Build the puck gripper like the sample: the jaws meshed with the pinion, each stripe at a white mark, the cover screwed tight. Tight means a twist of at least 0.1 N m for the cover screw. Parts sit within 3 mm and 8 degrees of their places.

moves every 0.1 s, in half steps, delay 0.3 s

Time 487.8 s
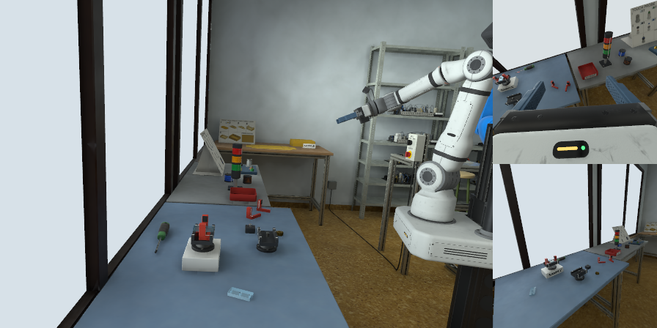C511 R601513616410541513519509598110e692458530

hold
B503500500
B510500500
B519500500
B529500500
B537500500
B544500499
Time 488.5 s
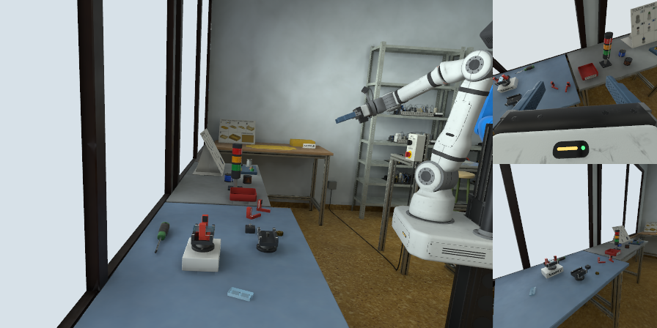C511 R596513618410541513519509598110e688458531

B550500499
B554500499
B556500499
B555500499
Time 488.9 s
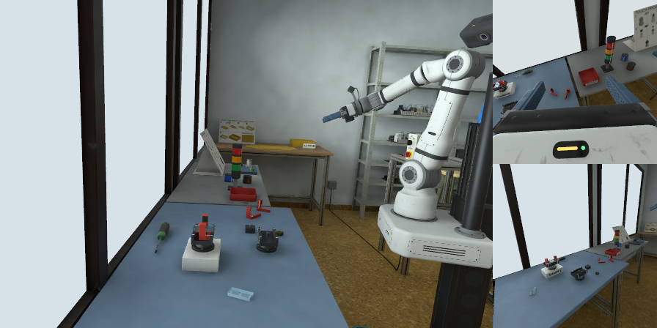C511 R580513621410541513519509598110e672458534

B552500499
B547500499
B541500499
B532500498
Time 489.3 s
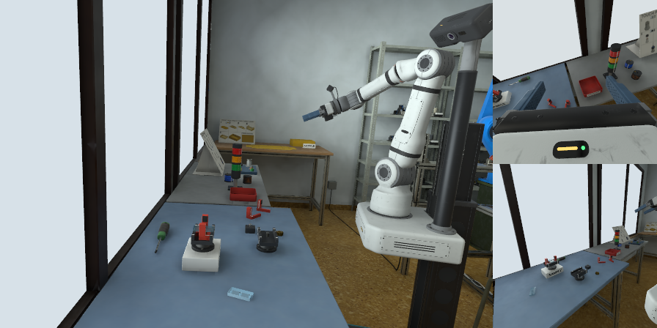C511 R559513625410541513519509598110e650458539

B523500498
B513500498
hold
hold
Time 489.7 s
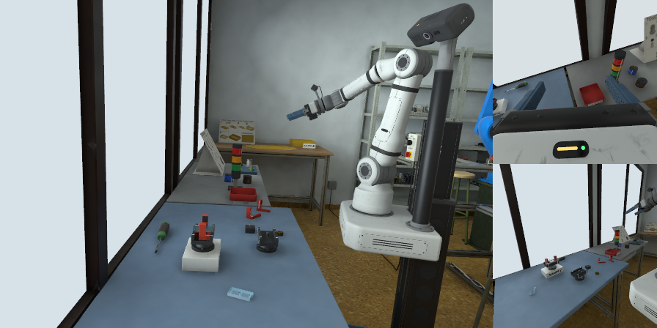C511 R545513628410541513519509598110e637458542

hold
hold
hold
hold
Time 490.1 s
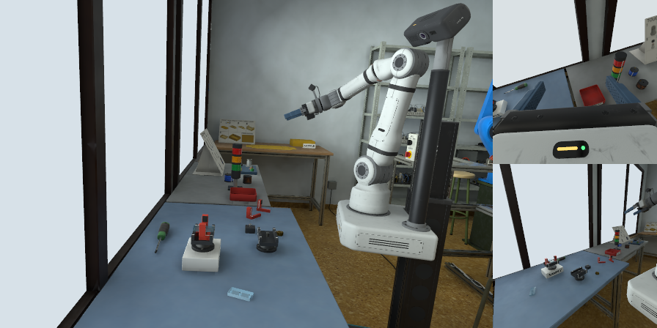C511 R544513628410541513519509598110e636458542

R501502488510488495474 B500500500
R501504476521476489500
R502506462533462484500
R505508450543450480500
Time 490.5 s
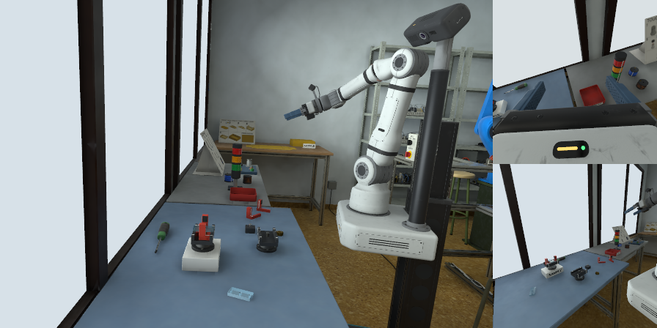C511 R544513627410542512516507598110e636458542

R505512442551440479500
R505512440553434481500
R507512438555432483500
R509512438555430485500
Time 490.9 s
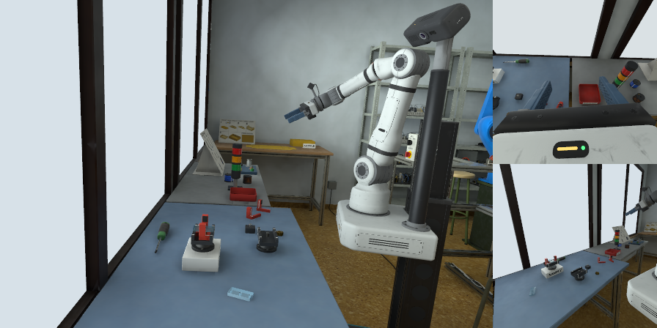C511 R545515618415552497483479596084e637458541

R509510438555428489500
R507512440555426491500
R507510442554424493500
R509510440552424495500
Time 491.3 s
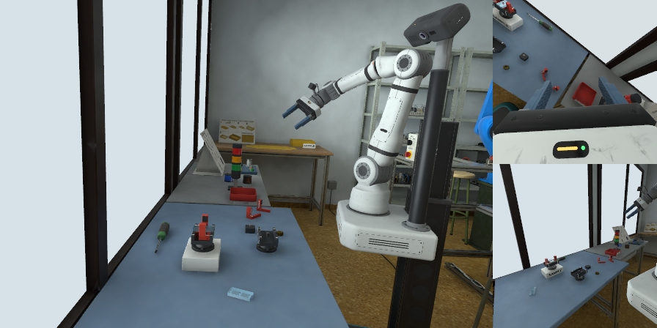C511 R547517606427566480439451562084e639458542

R509510442550422499500
R509510444550422501500
R509510444550420501500
R509510442548420503500
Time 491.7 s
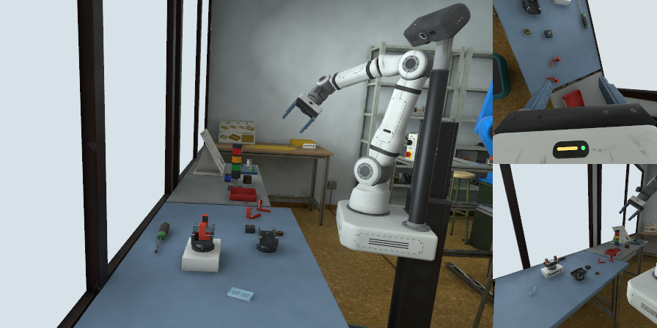C511 R548520594443577472420441501084e644459543

R509510444548418503500
R509510446546418504500
R507508446544416506500
R507508446544416506500
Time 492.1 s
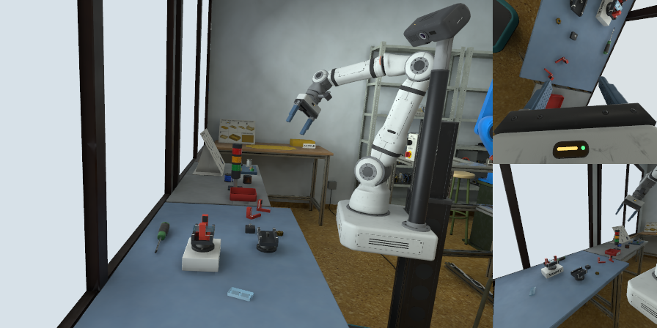C511 R550522583458586473438450439084e650460545

R507508448544416506500
R507508448542416508500
R507508448542414508500
R505508448542414508500
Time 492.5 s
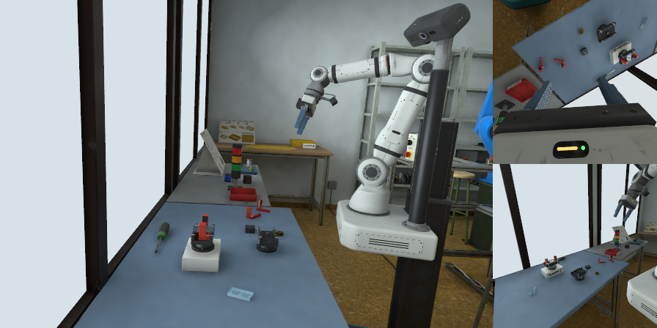C511 R552524572469593480489475404084e657461552

R503508448542414508500
R503508448540414508500
R503508448540414508500
R503506448540414508500
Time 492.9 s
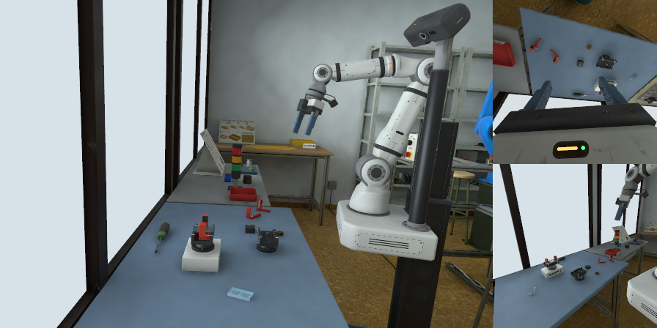C511 R553525561473596490548505412084e661462561

R503506448540414508500
R501506448540414510500
R501506446540414510500
R501506446542416510500
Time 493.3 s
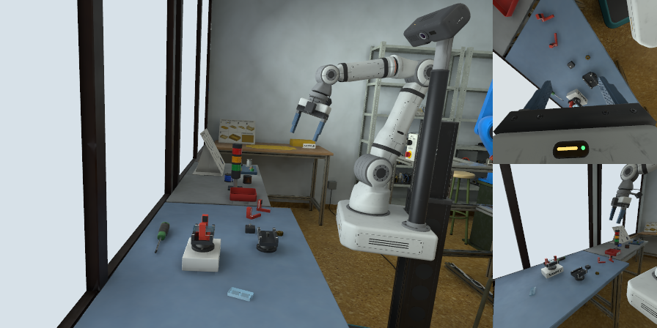C511 R553527551470595501588528460084e661462572

R499504446541416512500
R499504446541416512500
R499504446543416512500
R499506444543418514500
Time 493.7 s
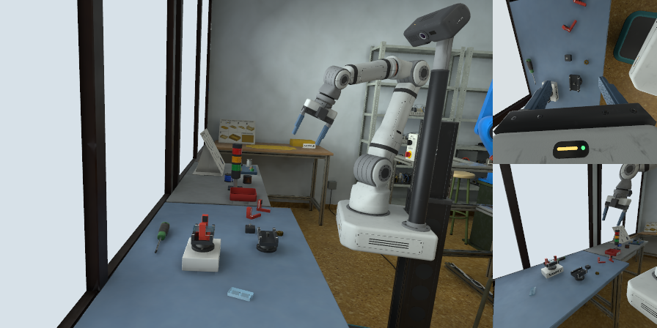C511 R553528540460591508589537526084e656461581

R497504444543420516500
R499504444543422516500
R499502446541426516500
R499504452537434516500
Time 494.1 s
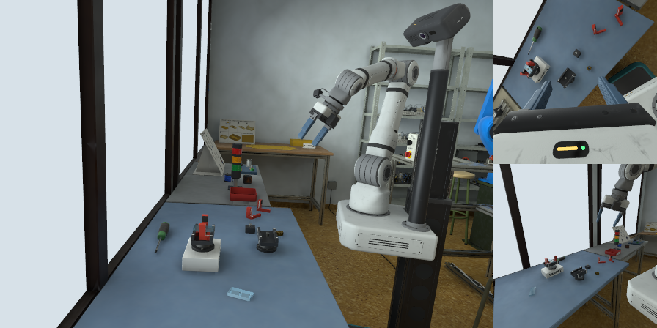C511 R553529529447584508554527580084e650461587

R498502462529450514500
R499502472521464511500
R499500484512480507500
R500500496
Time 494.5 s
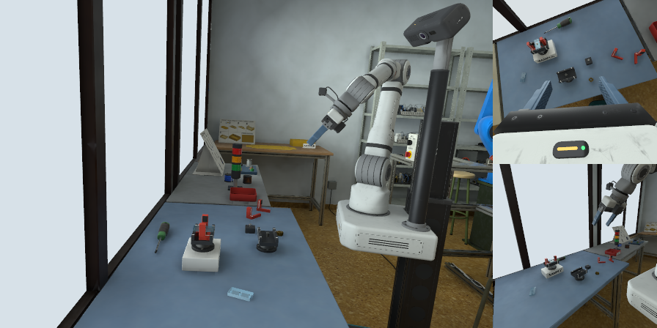C511 R552529519435576502510505599084e644460589

hold
hold
hold
R492516508500508498462
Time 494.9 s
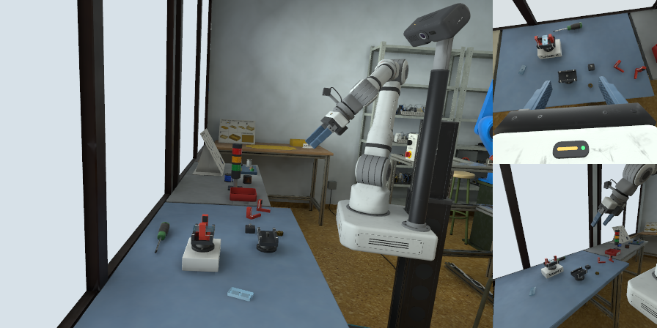C511 R552529517433574501501500600084e644460589

R485536515500514496500
R477554521500524494500
R477564525498530494500
R477574527498536492500
R479580527499538490500
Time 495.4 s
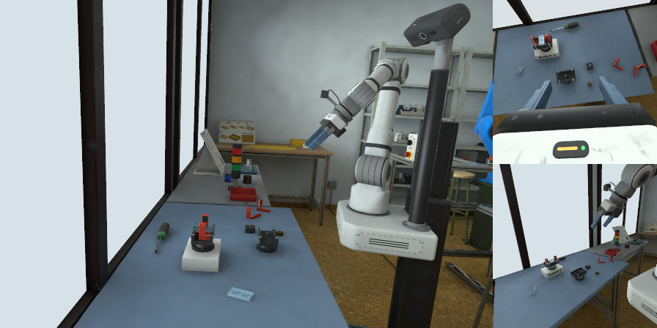C511 R550534519434575505507500600078e641458584

R477582527499540490500
R479586525497540490500
R481590523495540490500
R481596523494540492500
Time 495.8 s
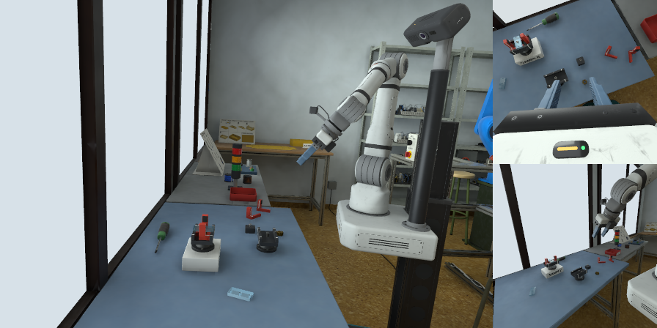C511 R546549524442579520532500595046e631455570

R481604523494540492500
R483612521494538492500
R485616517494534494500
R487616515494528494500
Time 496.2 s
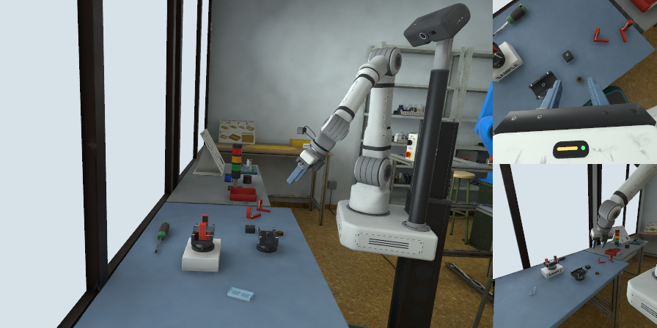C511 R542568529455584532557500582046e615456554

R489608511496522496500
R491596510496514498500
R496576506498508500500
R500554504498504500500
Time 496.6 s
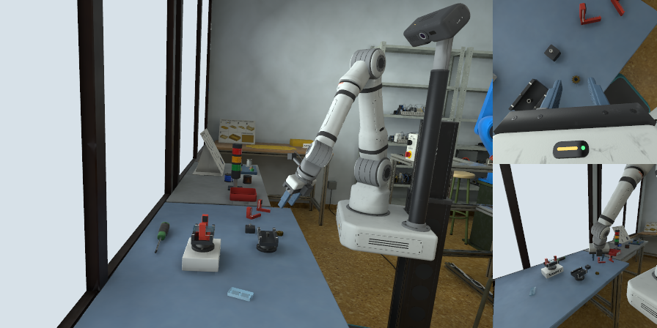C511 R538594533468587538576499565046e594463539

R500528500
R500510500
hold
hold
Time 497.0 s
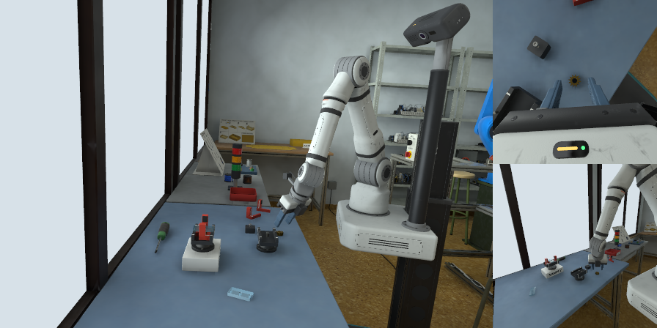C511 R538606534470588538578500562046e584469533

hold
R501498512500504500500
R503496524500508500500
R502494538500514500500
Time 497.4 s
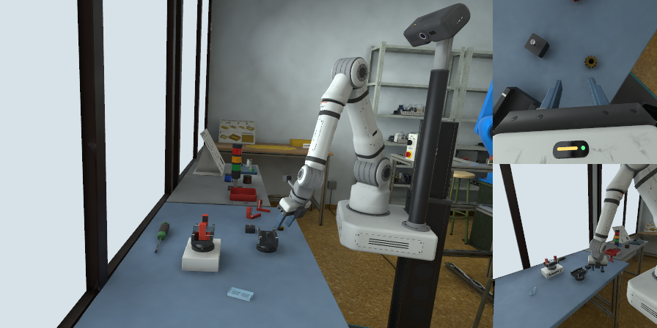C511 R538607534470588538578500562046e584469533

R502494544500516500500
R502498540502514500500
R503502528502510500500
R503502514500506500500
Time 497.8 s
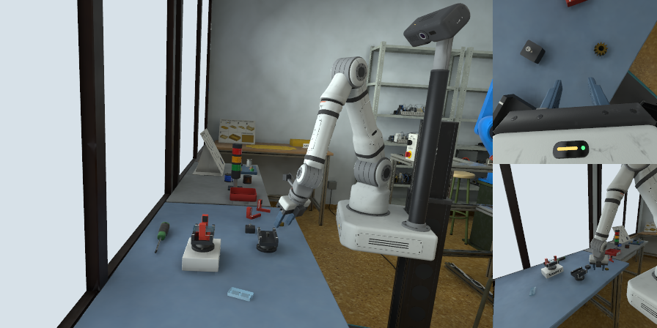C511 R538606539473588539582500557046e583468536

hold
hold
hold
R501500518500508500500
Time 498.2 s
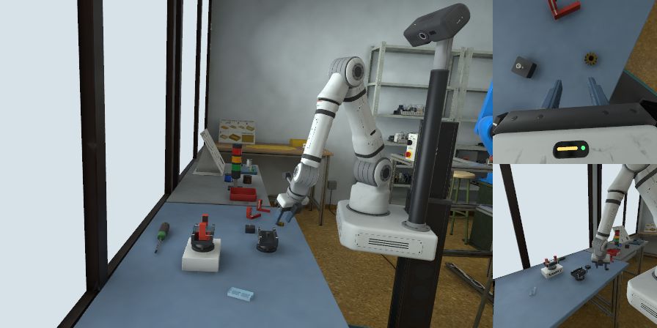C511 R538606544475588541586500552046e582468538

R504498536500516500500
R505496554500524500500
R507494558502526500500
R507500552502524500500
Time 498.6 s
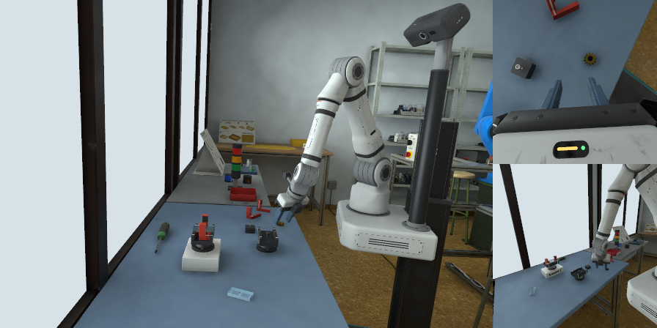C511 R539606546477588542587500549046e582468539

R506506538500518500500
R503506522500510500500
hold
hold
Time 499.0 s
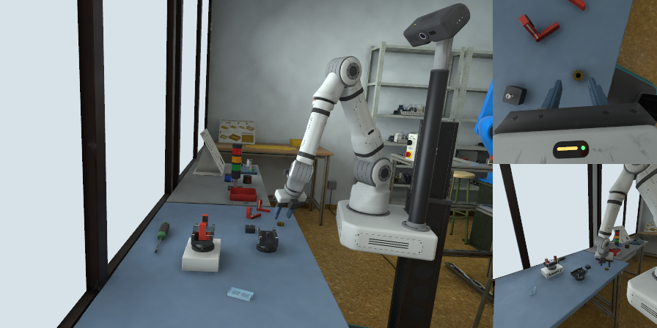C511 R540606557484587546594500533046e580468544

hold
R498510502500502500500
R498522504
R498530506
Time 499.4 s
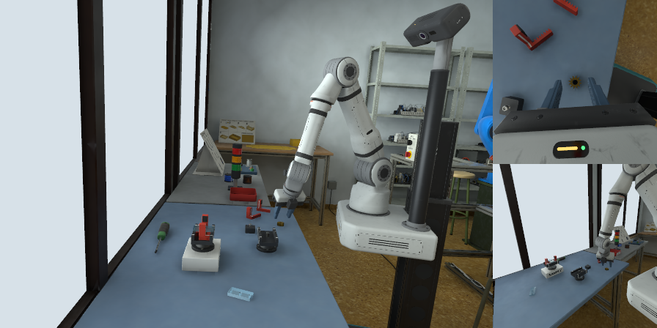C511 R540606559485587546595500531046e579468544

R498530506
R498526508
R498520506
hold
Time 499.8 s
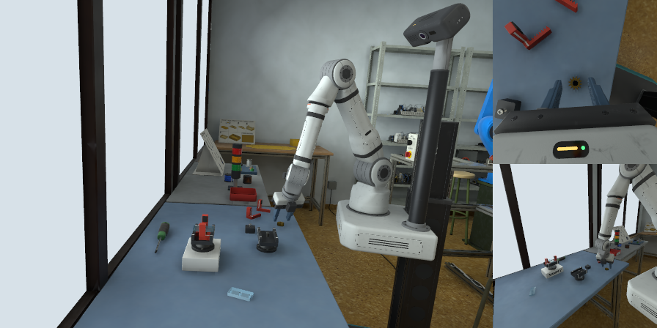C511 R540611560486587546595500530046e574471543

hold
hold
R500500500500500500460
R500500500500500500460
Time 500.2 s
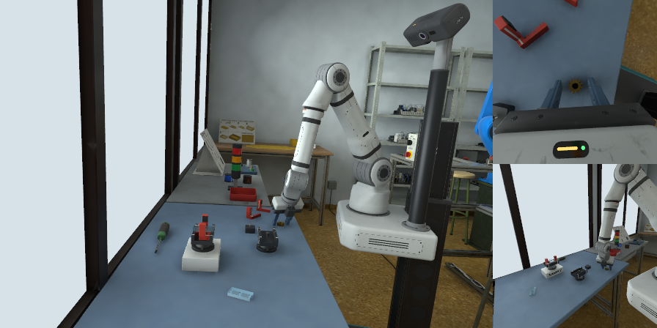C511 R539614561486587546595500530046e571473542

R500500500500500500460
R500500500500500500464
hold
hold
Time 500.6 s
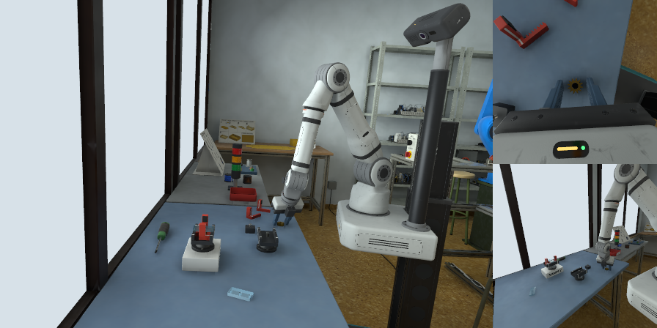C511 R539614561486587546595500530032e571473542

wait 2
R500486500
R500470498500498500500
R495448484500488500500
R488434463500478500500
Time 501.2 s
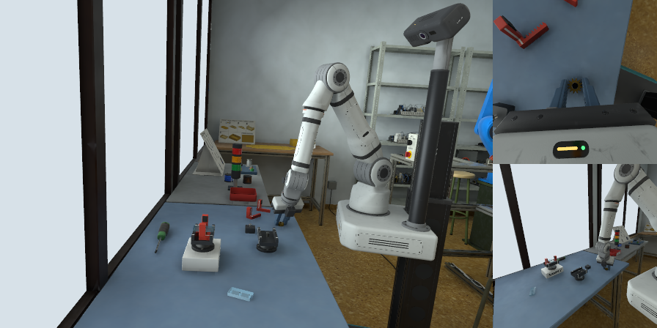C511 R539614561486587546595500530026e572473543

R477432435500462500500
R471440412500450500500
R465452398500442500500
R466464394500440500500
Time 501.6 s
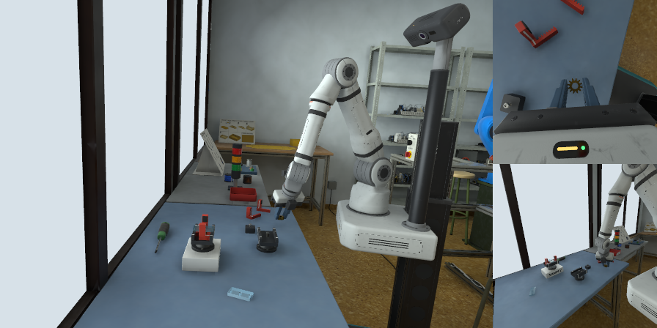C511 R537601554479588543590500544026e584465544

R464474390500440500500
R464482386498440500500
R464492384498442500500
R466500388498446500500
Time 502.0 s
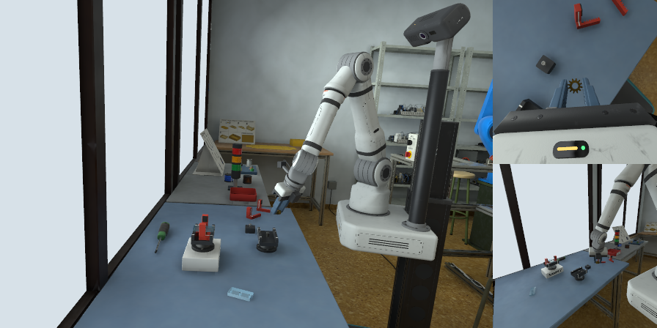C511 R531594535465587534569499573026e592463541

R471512404500456500500
R478522425498468500500
R488528455498482500500
R495524480498492500500
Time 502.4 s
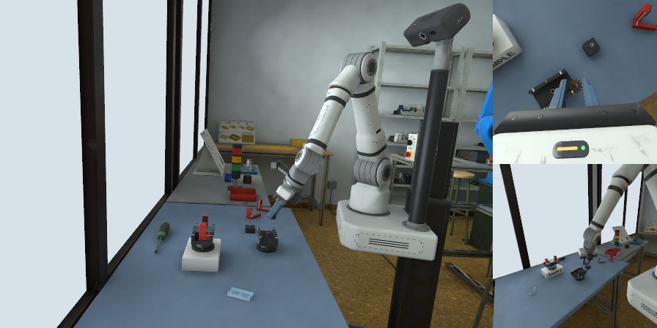C511 R523593510454587517533499594026e591465535

R498516496
R500506500
hold
hold
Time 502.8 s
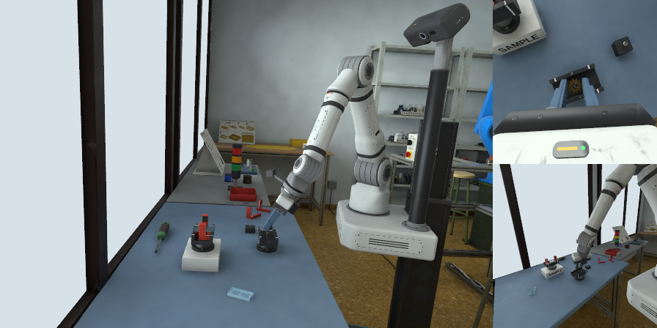C511 R522597504453588512525500597026e587468530

R500502504
R500506506
R500510504
R500510502
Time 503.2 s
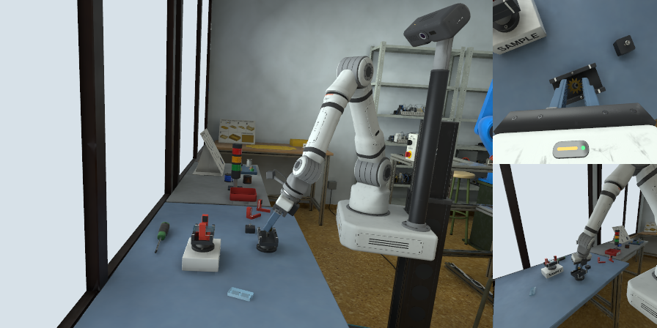C511 R521598504453588512525500597026e587468530

R500510500
R500512500
R502512500
R500514500
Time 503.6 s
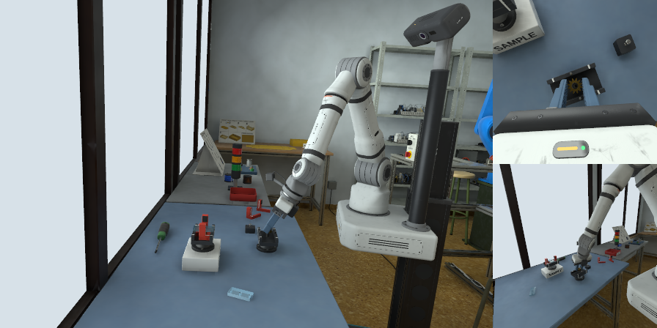C511 R521600505453588512525500597026e586469529

R500514500
R500512500
hold
hold
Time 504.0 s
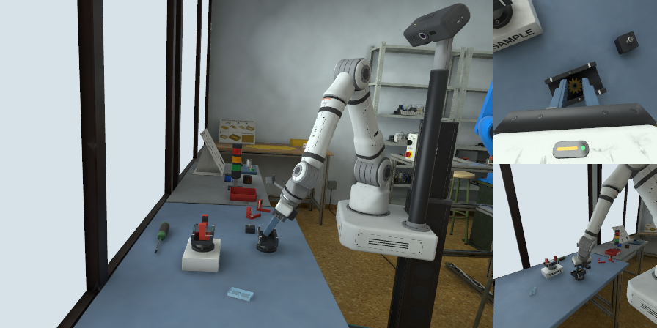C511 R522603505454588512525500597026e584471528

hold
R500502500500498500510
hold
hold
hold
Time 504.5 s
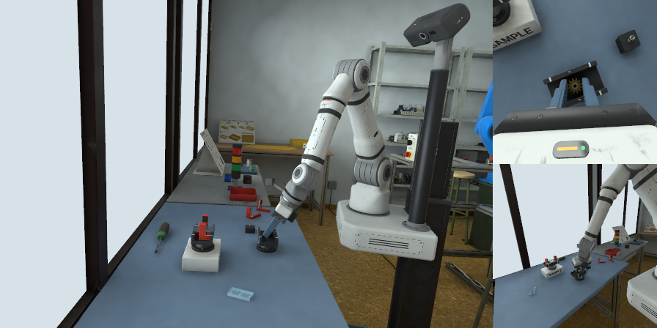C511 R522603505453588512525500597026e583471528

R500492500
R500478500
R499464512500496500500
R498458530498484500500
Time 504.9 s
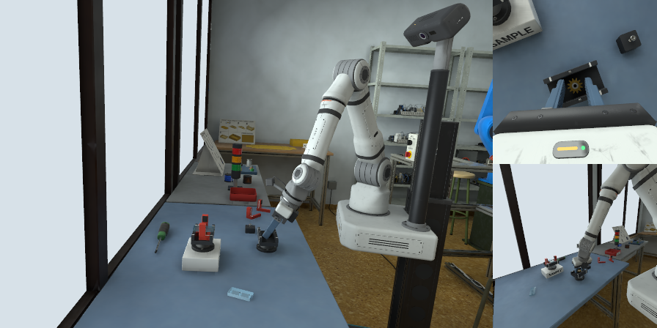C511 R522604505453588511524500597036e584471528

R497462552498474498510
R498470570500466498500
R500480580500464496500
R501486586500462494500
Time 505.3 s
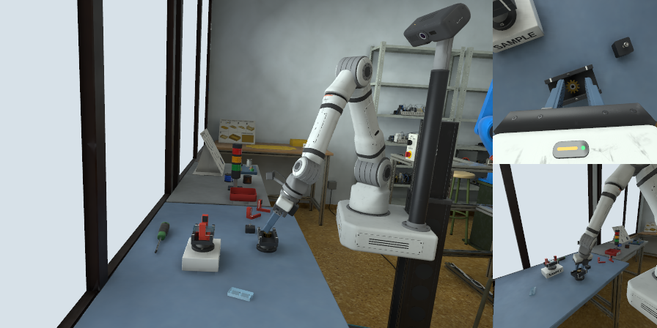C511 R521596510453588506514501599036e589466536

R499490590500462494500
R499492592502462496500
R499494596502462498500
R501496600500462498500
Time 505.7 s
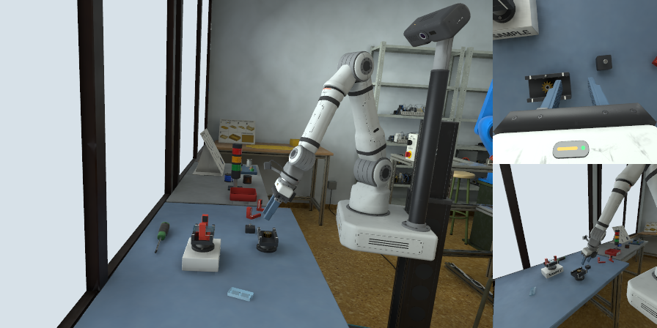C511 R521593525455589496491501600046e593461550

R501498602498462498500
R500500604500462498500
R501500602500462500500
R501502602498462502500
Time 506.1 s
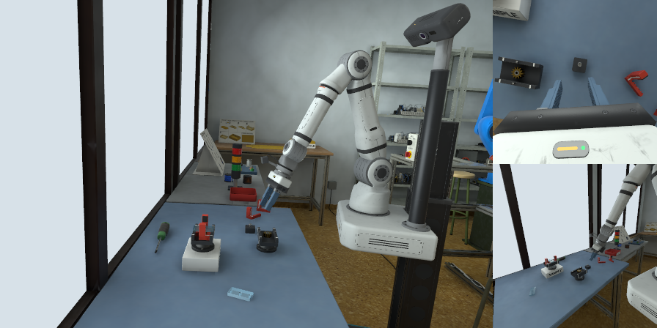C511 R521592544460590484464501593046e594460561

R499504600498462504500
R499506598498462504500
R501508592498462504500
R501510590498462504500
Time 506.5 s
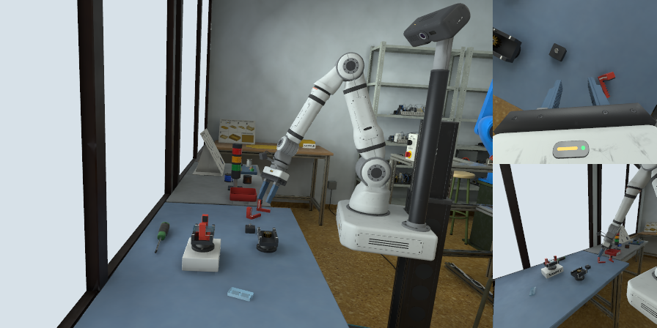C511 R522592565465589472440502580046e590461572

R501512590498464506500
R499512588496464506500
R502516584496464506500
R502520580498466504500
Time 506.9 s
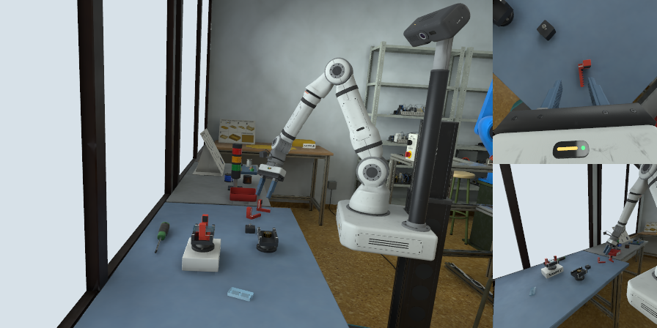C511 R522593584472588461421501561046e585466585

R502524568498474502500
R501524552498484500500
R500520532498494500500
R499510514
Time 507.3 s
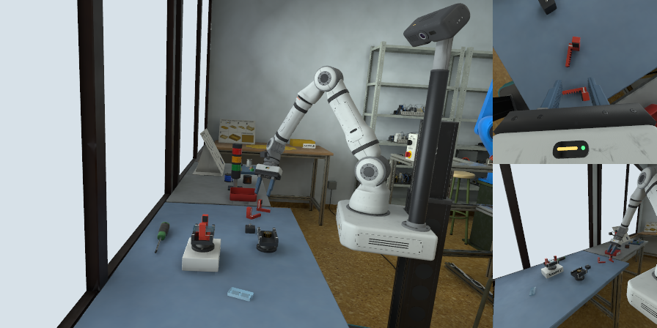C511 R522597601479586453408500540046e579473598

hold
hold
hold
hold
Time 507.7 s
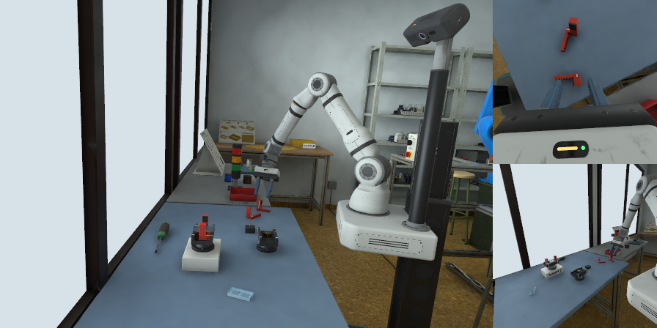C511 R522600607481585451407500536046e577476601

R496508498500498500500
R494518496
R494532492500498500500
R495538490
R497536490
